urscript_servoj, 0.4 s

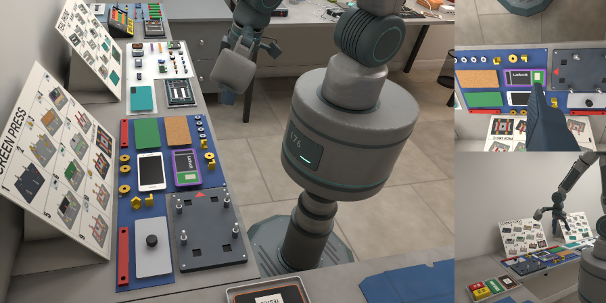R joints 3 4 138 -11 30 42, 394 -43 246, 14 -10 -99, 58 82 0, 90. Torso joints 238. Base. Camera 754 540 657, -41 -65 -64, -87 49 6
servoj([0.0513, 0.0702, 2.4130, -0.1946, 0.5207, 0.7286])
rq_move(0)
set_torso([0.238])
set_base([0.000, 0.000, 0.0000])

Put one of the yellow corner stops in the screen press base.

servoj([0.0502, 0.0648, 2.4100, -0.1922, 0.5286, 0.7269])
set_torso([0.196])
set_base([0.000, 0.000, 0.0001])
